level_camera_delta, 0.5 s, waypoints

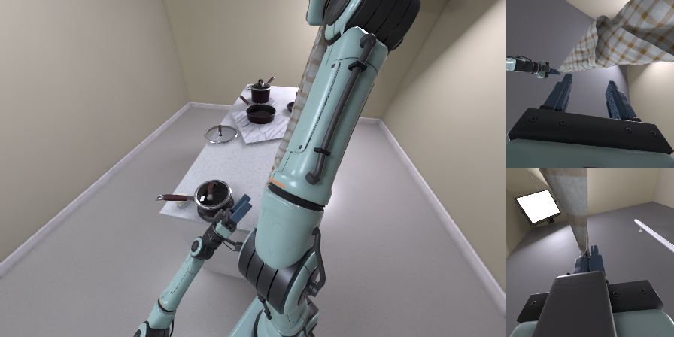R 147 -19 458, 11 -14 98, -99 1 12, 6. L -21 474 330, 68 -59 45, -6 56 83, 58. Camera 1623, 0 69 72, 100 0 0

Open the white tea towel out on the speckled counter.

R500500499500500500499 L551486547477544448493
